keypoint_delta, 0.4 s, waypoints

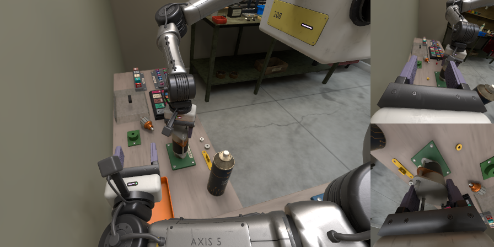R -6 449 437, 0 100 0, -99 0 16, 59. L -98 323 240, -15 0 99, 99 0 15, 62. Base. Camera 591, 2 69 73, 100 -3 0

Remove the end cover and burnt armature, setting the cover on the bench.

R500485500491500502510500499 L500500500
